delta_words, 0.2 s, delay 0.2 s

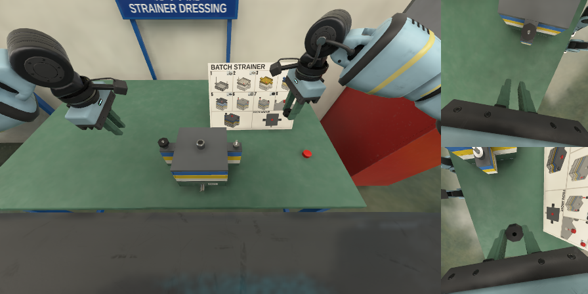R 223 321 370, 0 100 0, -12 0 99, 33. L -304 324 301, 1 99 15, 1 15 -99, 16. Base. Head 0 54. Camera 569, 0 81 58, 100 0 0

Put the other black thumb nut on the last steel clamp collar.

R left 48 up 2 near 19 ccw 16 close 33 L right 0 B500500500 E500500
